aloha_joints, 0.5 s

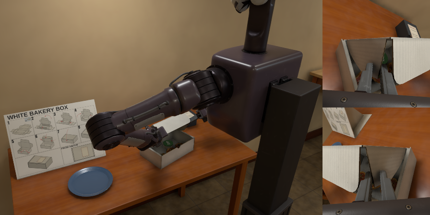R joints 54 69 -101 114 2 -3 92, 450 -121 159, 50 66 -55, 47 -75 -47, 13. L joints 49 68 -102 120 12 -17 92, 430 103 159, 60 -57 -55, -33 -81 48, 13. Torso joints 856. Base. Camera -447 799 876, 69 -57 -44, -63 -78 2
[0.847, 1.180, -1.784, 2.103, 0.204, -0.301, 1.603, 0.12, 0.939, 1.208, -1.760, 1.997, 0.026, -0.055, 1.606, 0.12, 0.856, 0.000, 0.000, 0.000]

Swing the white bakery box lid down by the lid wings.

[0.606, 1.021, -1.875, 1.902, 0.734, -0.140, 1.161, 0.08, 0.690, 1.097, -1.835, 1.831, 0.525, 0.072, 1.239, 0.08, 0.856, 0.000, 0.000, 0.000]
